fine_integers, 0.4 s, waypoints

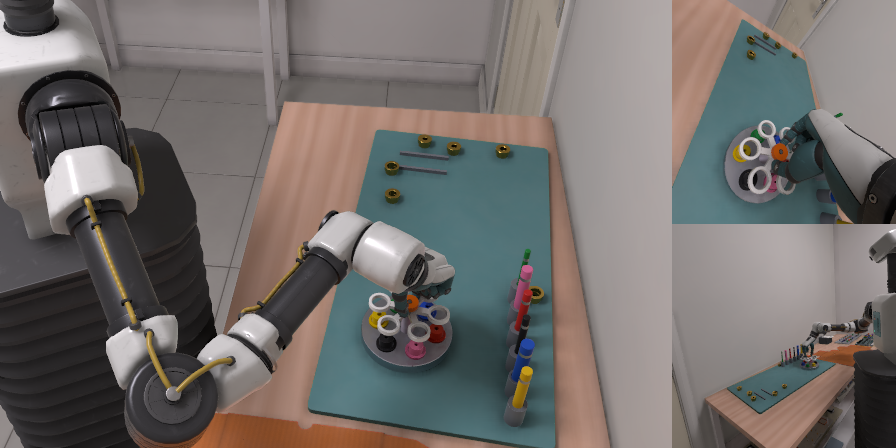R 424 -336 98, 0 0 -100, 83 55 0, 12, tips 15 27 125, 15 67 126, 6 43 74, -10 40 66, -21 39 60. Base. Camera 29 -974 970, 28 66 -69, 92 -39 0
42384,-33588,9810,-14836,-27684,-34,1244,1468,2735,12498,1481,6659,12627,619,4299,7406,-991,4037,6574,-2141,3904,5969,0,0,0

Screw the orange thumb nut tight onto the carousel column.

42369,-33572,9808,-14885,-27652,-29,0,1864,5958,11094,2069,3402,11125,621,4313,7089,-991,4037,6274,-2041,3904,5669,-2,-5,-6
